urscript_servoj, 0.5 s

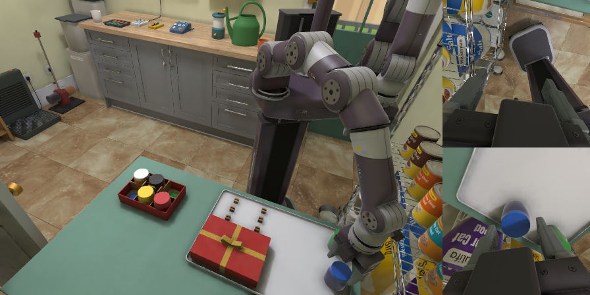R joints -8 64 23 53 0 40 87, 558 -120 93, -1 -1 -100, -98 -19 1, 65. L joints -32 7 15 140 0 18 -2, 253 69 277, -1 0 -100, -56 -83 0, 94. Torso joints 835. Base. Camera 794 -519 738, -75 17 -64, 19 98 4
servoj([-0.1399, 1.1101, 0.4063, 0.9284, -0.0085, 0.7018, 1.5218]) # right
rq_move(79) # right
servoj([-0.5594, 0.1294, 0.2674, 2.4446, 0.0027, 0.3063, -0.0384]) # left
rq_move(0) # left
set_torso([0.835])
set_base([0.000, 0.000, 0.0000])

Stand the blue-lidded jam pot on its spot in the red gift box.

servoj([-0.1450, 1.1986, 0.3848, 0.8649, -0.0085, 0.6974, 1.5266]) # right
servoj([-0.5600, 0.1288, 0.2675, 2.4454, 0.0025, 0.3058, -0.0376]) # left
set_base([0.000, 0.000, 0.0002])
